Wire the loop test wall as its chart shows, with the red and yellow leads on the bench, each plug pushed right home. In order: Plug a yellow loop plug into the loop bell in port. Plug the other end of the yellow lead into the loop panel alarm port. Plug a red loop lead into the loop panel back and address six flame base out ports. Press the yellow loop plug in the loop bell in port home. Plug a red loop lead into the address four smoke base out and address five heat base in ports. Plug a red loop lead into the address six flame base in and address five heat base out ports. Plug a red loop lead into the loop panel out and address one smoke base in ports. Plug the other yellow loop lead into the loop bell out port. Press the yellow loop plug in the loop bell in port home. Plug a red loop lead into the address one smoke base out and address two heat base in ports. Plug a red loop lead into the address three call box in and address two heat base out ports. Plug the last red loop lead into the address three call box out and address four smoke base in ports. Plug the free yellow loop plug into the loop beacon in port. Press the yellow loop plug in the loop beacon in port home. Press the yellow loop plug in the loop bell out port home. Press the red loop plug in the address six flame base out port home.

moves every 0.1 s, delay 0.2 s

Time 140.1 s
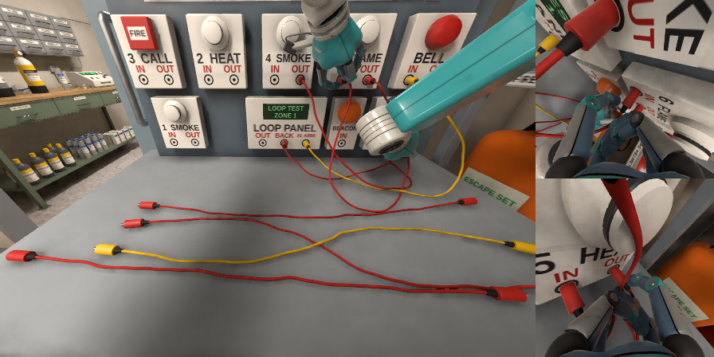C532 R590545363570539559551531420000t500524579i514500624m500495597r487500623e587471296 L543506363552563558463456582000t500476580i517500623m500505596r483500623e457454292 E500532

Rt500500505i500500499r498500500
Ri500500499m500494490 Lt500500505
Rt500500506
Lt500500506
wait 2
Rt500499504 L499496496e499492498
L497494491t500500504
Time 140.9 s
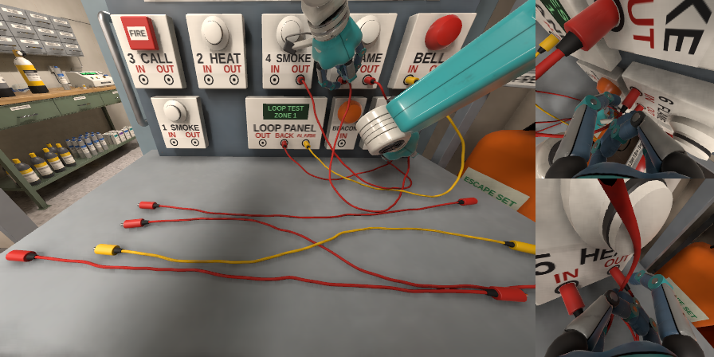C532 R590545363570539559551531420000t500524580i516500623m500495597r484500623e587471296 L543506363552563558463456582000t500476580i517500623m500505596r483500623e457454292 E500532

L493494481t500501504
L488495471
Rt500500505 L484500460
L481505452499499500500t500500505
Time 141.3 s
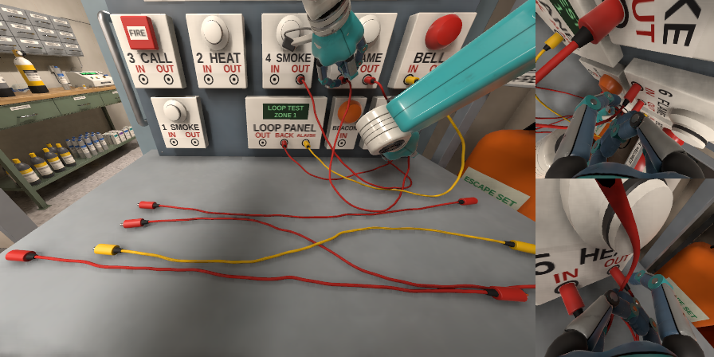C532 R590545363570539559551531420000t500524579i516500623m500495597r484500623e587471296 L540504356552562558463455581000t500477579i517500623m500505596r483500623e453444290 E500532

Rt500500506 L477509453497496501500
R499499499 L473512459496491503500t500500506
R498498496 L468515469495485506500
R495496492 L465516479494480508500
